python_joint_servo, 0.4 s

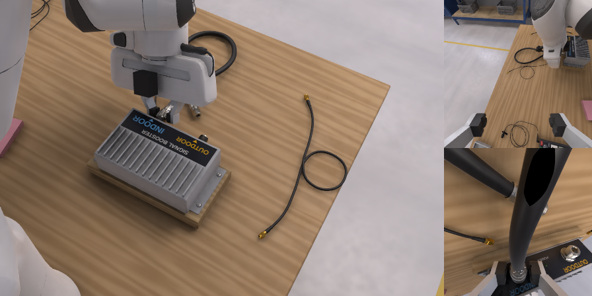R joints -24 25 34 138 -32 57 37, 427 -306 847, -43 -31 -85, 9 -95 30, 28. L joints 34 -4 1 139 88 21 64, 513 51 1084, 33 -67 -66, -93 -36 -9, 80. Camera 31 -690 1553, 47 31 -83, 58 -81 2
right.servo_j([-0.414, 0.444, 0.599, 2.408, -0.560, 0.990, 0.645])
right.gripper.move(0.028)
left.servo_j([0.599, -0.076, 0.011, 2.430, 1.543, 0.374, 1.124])
left.gripper.move(0.080)

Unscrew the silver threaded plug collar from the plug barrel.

right.servo_j([-0.164, 0.524, 0.496, 2.301, -0.732, 1.250, 0.988])
right.gripper.move(0.000)
left.servo_j([0.599, -0.075, 0.011, 2.430, 1.544, 0.374, 1.123])
